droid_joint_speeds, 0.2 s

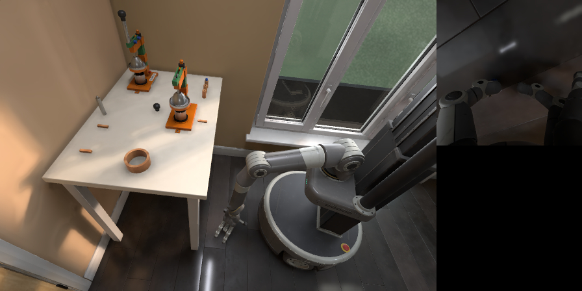R joints -24 94 2 84 -49 3 -4, 453 187 23, 0 0 -100, 25 97 0, 29, tips 0 -27 158, 30 124 157, 0 25 160, -30 125 157. Torso joints 375. Base. Camera 434 767 1426, 18 -65 -74, -93 -35 8

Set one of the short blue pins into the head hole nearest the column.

[0.05, -0.01, 0.03, -0.02, -0.03, 0.05, -0.05, 0.82, 0.000, 0.000, 0.000, 0.000, 0.000, 0.000, 0.000, 0.000, 0.000, 0.000, 0.000, 0.000, 0.000, 0.000, 0.000, 0.00]
